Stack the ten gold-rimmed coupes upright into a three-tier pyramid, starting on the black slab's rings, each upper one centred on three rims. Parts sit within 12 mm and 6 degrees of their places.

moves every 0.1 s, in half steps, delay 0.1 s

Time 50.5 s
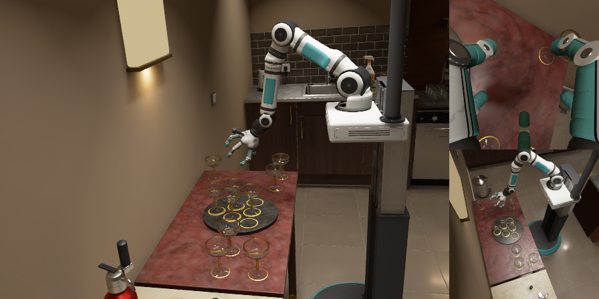C521 R496688738439574527560521578112t500436646i560480647m538552647r463552646l440481647e561544704

R449498584501516502500
R448500582502516503500
R447502584502516503500
R447504581501516502500
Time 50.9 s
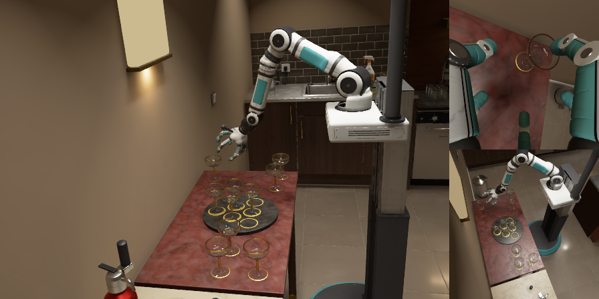C521 R486689755441573534567521571112t500436646i560480647m538552647r463552646l440481647e560550708

R449508577501516502500
R457512565502512503500
R469518545502506503500
R483516524501504502500
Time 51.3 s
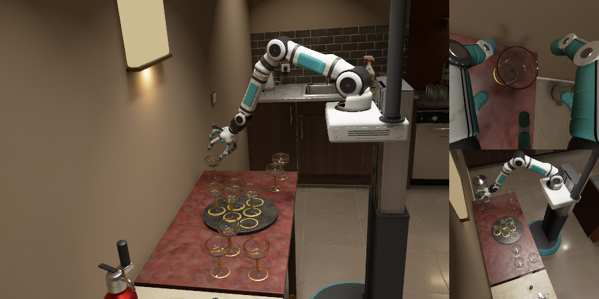C521 R474692772444572540574522564112t500436646i560480647m538552647r463552646l440481647e556562713

hold
hold
hold
hold
